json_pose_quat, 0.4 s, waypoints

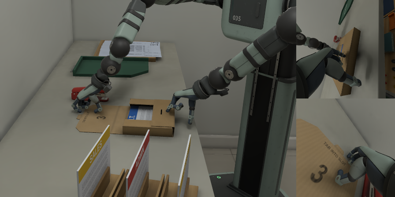R 598 -295 -2, -6 4 -100, 71 -70 -7, 29, tips 13 10 91, 13 67 90, 5 37 63, -8 34 55. L 408 -27 38, 28 -12 -95, -16 97 -16, 58, tips 13 10 103, 13 -83 105, 5 -37 63, -8 -33 55. Base. Camera 1254 786 579, -61 -70 -38, -76 65 3
{"right": {"position": [0.598, -0.295, -0.002], "rotation": [0.032, -0.921, -0.388, 0.019], "gripper": 0.029, "thumb": [0.013, 0.010, 0.091], "index": [0.013, 0.067, 0.090], "middle": [0.005, 0.037, 0.063], "ring": [-0.008, 0.034, 0.055]}, "left": {"position": [0.408, -0.027, 0.038], "rotation": [0.135, -0.091, 0.984, -0.071], "gripper": 0.058, "thumb": [0.013, 0.010, 0.103], "index": [0.013, -0.083, 0.105], "middle": [0.005, -0.037, 0.063], "ring": [-0.008, -0.033, 0.055]}, "base": [0.000, 0.000, 0.000]}

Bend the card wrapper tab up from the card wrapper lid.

{"right": {"position": [0.588, -0.285, -0.003], "rotation": [0.037, -0.920, -0.390, 0.023], "gripper": 0.030, "index": [0.012, 0.070, 0.093], "ring": [-0.009, 0.034, 0.056]}, "left": {"position": [0.408, -0.024, 0.032], "rotation": [0.133, -0.088, 0.985, -0.059], "gripper": 0.043, "index": [0.015, -0.074, 0.107], "ring": [-0.009, -0.034, 0.056]}}
